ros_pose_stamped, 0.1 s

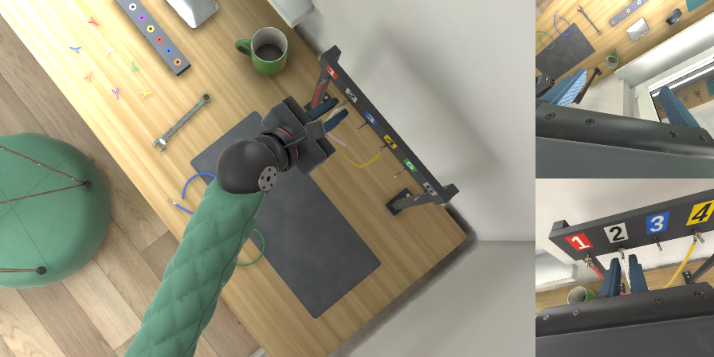R 927 209 319, 62 61 -50, 70 -71 0, 14. L 663 441 590, 0 0 -100, 0 100 0, 110. Camera 836 -13 1200, -1 11 -99, 99 11 0
right_pose: {position: {x: 0.9266, y: 0.2087, z: 0.3186}, orientation: {x: -0.801, y: -0.331, z: -0.462, w: 0.188}}
right_gripper: {position: 0.0138}
left_pose: {position: {x: 0.6625, y: 0.4408, z: 0.5899}, orientation: {x: 0.000, y: -1.000, z: 0.001, w: 0.001}}
left_gripper: {position: 0.1100}

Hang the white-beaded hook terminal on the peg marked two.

right_pose: {position: {x: 0.9255, y: 0.2065, z: 0.3178}, orientation: {x: -0.801, y: -0.331, z: -0.462, w: 0.188}}
left_pose: {position: {x: 0.6625, y: 0.4409, z: 0.5899}, orientation: {x: 0.000, y: -1.000, z: 0.000, w: 0.000}}
